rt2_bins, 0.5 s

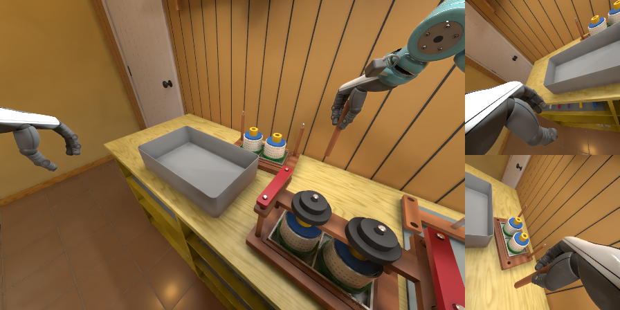R 542 -358 301, 0 -1 -100, 100 -9 0, 8, tips 15 35 125, 21 58 125, 4 60 125. L 543 354 252, 0 0 -100, -99 13 0, 44, tips 15 -18 124, 21 -77 125, 4 -77 125. Base. Head -8 36. Camera 191 -9 477, 80 -11 -59, -14 -99 0

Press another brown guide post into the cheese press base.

0 128 128 128 128 128 128 255 128 128 128 128 128 128 128 128 128 128 128 128 128 128 128 137 128 128 128 128 128 128 128 128 128 171 166 145 128 128
